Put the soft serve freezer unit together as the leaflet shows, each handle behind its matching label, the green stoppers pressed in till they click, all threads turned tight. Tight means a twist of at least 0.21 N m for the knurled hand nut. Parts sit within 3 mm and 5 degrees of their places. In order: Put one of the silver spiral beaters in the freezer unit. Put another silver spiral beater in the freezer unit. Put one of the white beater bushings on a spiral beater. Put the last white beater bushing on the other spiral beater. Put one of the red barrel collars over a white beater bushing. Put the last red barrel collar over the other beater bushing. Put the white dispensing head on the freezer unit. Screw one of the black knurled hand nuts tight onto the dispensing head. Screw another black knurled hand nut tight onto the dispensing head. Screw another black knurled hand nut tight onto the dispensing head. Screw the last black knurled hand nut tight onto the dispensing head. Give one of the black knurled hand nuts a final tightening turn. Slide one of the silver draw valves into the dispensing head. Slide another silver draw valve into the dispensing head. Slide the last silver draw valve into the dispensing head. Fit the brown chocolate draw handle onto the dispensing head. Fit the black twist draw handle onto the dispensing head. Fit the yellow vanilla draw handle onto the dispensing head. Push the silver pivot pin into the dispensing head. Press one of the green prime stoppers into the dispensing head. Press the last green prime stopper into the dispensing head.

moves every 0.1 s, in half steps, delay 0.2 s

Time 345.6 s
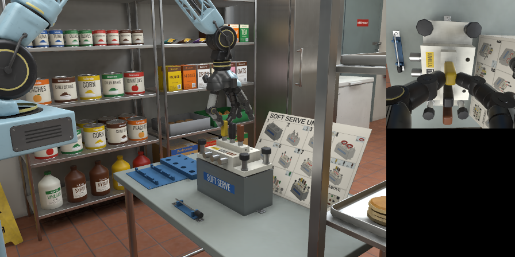C512 R523559541503600505583494556011t500481675i530595677m500516677r470600675e446408503

hold
hold
hold
R500500500
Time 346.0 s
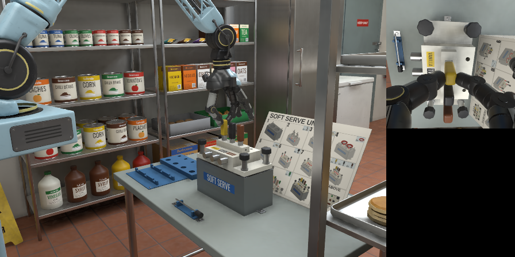C512 R523558541503600505583494556012t500481675i530595677m500516677r470600675e445407502

R500504500
R500508500502502501500
R498512499
R498512499
R500498500
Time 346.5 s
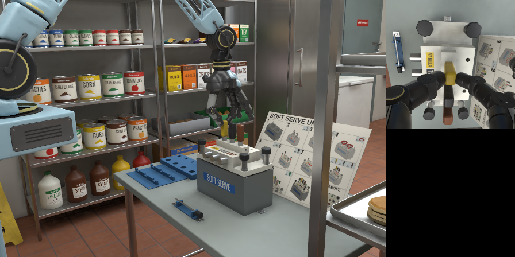C512 R523559541503600506583494555011t500481675i530595677m500516677r470600675e446408502

hold
hold
hold
hold
